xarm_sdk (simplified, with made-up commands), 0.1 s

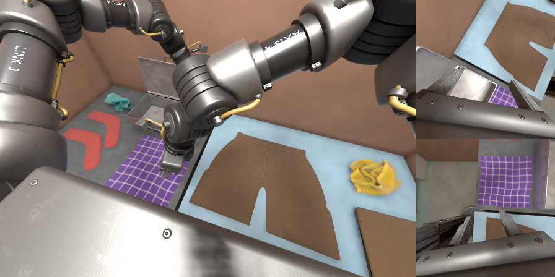R 273 193 1190, -9 38 -92, 97 23 0, 60. L 648 221 1190, 10 -43 -90, -97 -24 0, 110. Base. Head 17 54. Camera 120 22 1594, 56 17 -81, 30 -96 0
right.set_servo_cartesian([272.6, 193.2, 1189.9, -179.9, -22.7, 103.4])
right.set_gripper_position(464)
left.set_servo_cartesian([647.9, 220.8, 1189.9, -180.0, -26.0, -76.3])
left.set_gripper_position(850)
base.move(0.0, 0.0, 0.0)
head.move(17.2, 54.4)

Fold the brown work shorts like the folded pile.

right.set_servo_cartesian([272.5, 193.1, 1189.9, -179.9, -22.7, 103.5])
left.set_servo_cartesian([647.8, 220.8, 1190.0, -179.9, -26.0, -76.3])
base.move(0.0, 0.0, -6.1)
head.move(17.3, 54.3)
